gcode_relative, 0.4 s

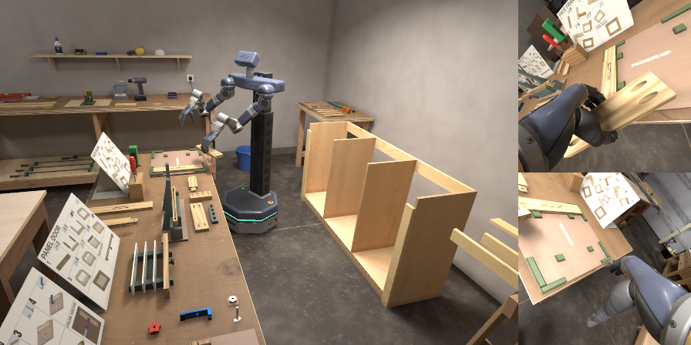R 462 -242 205, 0 0 -100, 100 0 0, 96, tips 15 -12 123, 21 106 124, 4 106 125, -13 107 122, -28 104 102. L 562 145 123, 0 0 -100, -99 10 0, 58, tips 15 -10 124, 21 -83 126, 4 -83 125, -13 -83 121, -27 -79 109. Base. Camera 1816 1818 924, -66 -62 -42, -70 72 3

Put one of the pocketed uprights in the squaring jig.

T2 G91 G1 X12.1 Y-81.2 Z-31.5 A0.0 B-0.3 C-14.0 S43.3
T2 M100 (thumb) 1.2 1.0 0.0
